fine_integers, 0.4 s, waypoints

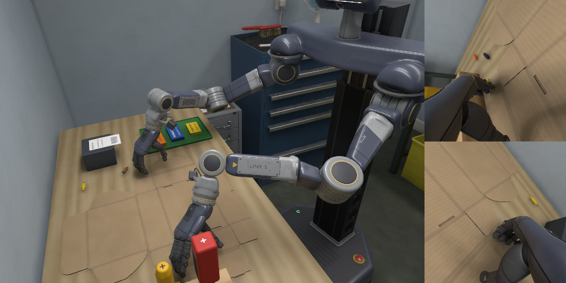R 621 -290 832, -21 -1 -98, 98 4 -21, 65, tips 15 7 124, 21 86 126, 4 87 125, -12 87 122, -27 89 109. L 690 132 830, -6 43 -90, -100 3 8, 96, tips 15 12 123, 21 -106 124, 4 -106 125, -13 -107 122, -28 -104 102. Base. Camera 902 572 1480, -44 -72 -54, -83 55 -6
62062,-28958,83153,-20717,-21498,2288,6469,1489,701,12430,2100,8645,12551,408,8694,12538,-1242,8721,12168,-2728,8893,10919,69037,13181,82955,-19547,20483,5225,9600,1505,1202,12308,2109,-10569,12422,401,-10623,12529,-1254,-10689,12155,-2815,-10439,10221,0,0,0

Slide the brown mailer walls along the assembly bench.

61971,-28910,81323,-20716,-21498,2291,6491,1460,667,12400,2095,8665,12550,404,8633,12537,-1246,8702,12167,-2706,8942,10887,68862,13195,81044,-19546,20480,5238,9600,1505,1199,12309,2110,-10567,12423,401,-10620,12530,-1254,-10690,12154,-2815,-10437,10222,7,6,3
